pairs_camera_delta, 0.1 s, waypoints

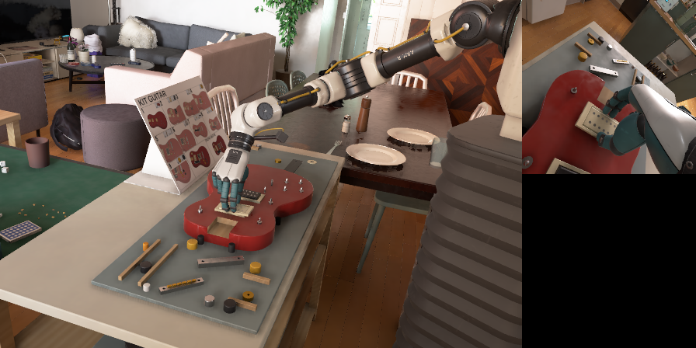R -69 74 1147, -8 91 40, -31 36 -88, 32, tips 15 23 124, 24 69 125, 7 71 125, -10 42 56, -22 42 51. Base. Camera 604, 9 -91 -40

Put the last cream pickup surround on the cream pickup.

position x=+0 y=-1 z=+0 grip=+8 thumb thumb_x=+0 thumb_y=-6 thumb_z=+1 index index_x=+0 index_y=+8 index_z=+1 middle middle_x=+0 middle_y=+5 middle_z=+0 ring ring_x=+0 ring_y=-2 ring_z=+8 little little_x=+1 little_y=-2 little_z=+6 | base forward=+0 left=+0 turn_left=+0.0
